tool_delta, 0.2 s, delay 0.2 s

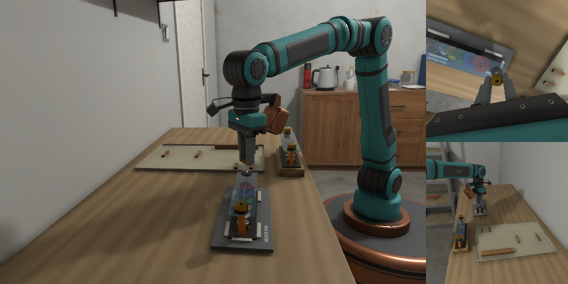R 75 251 714, 0 100 0, -40 0 92, 24. Camera 1160, -1 27 96, 100 5 0

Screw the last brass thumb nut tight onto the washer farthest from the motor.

R501499512500500500476
